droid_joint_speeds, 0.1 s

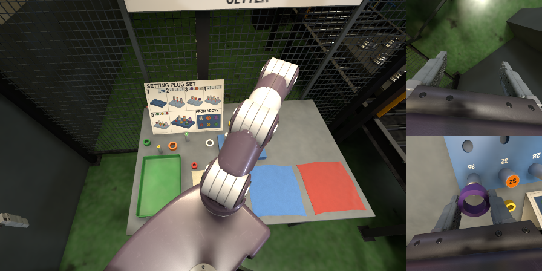R joints 73 52 20 76 1 32 -35, 195 -631 145, 1 0 -100, 63 78 0, 51. L joints 26 38 8 96 0 38 -26, 446 377 263, 0 0 -100, 0 100 0, 94. Torso joints 894. Base. Head -43 57. Camera -7 -49 906, 40 -37 -84, -68 -73 0

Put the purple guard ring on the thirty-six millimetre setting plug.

[0.00, 0.07, 0.00, -0.05, 0.00, -0.02, 0.00, 0.57, 0.00, 0.00, 0.00, 0.00, 0.00, 0.00, 0.00, 0.00, 0.000, 0.000, 0.000, 0.00, 0.00, 0.00]
